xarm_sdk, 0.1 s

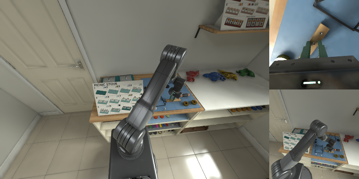R 428 -446 38, 1 0 -100, 82 58 1, 20. Base. Head -6 46. Camera -88 -11 758, 69 -7 -72, -11 -99 0
arm.set_servo_cartesian([427.7, -445.8, 37.9, 179.6, 0.2, 125.4])
arm.set_gripper_position(153)
base.move(0.0, 0.0, 0.0)
head.move(-6.2, 45.9)

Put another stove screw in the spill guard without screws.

arm.set_servo_cartesian([427.8, -445.7, 37.9, 179.6, 0.3, 125.3])
arm.set_gripper_position(0)
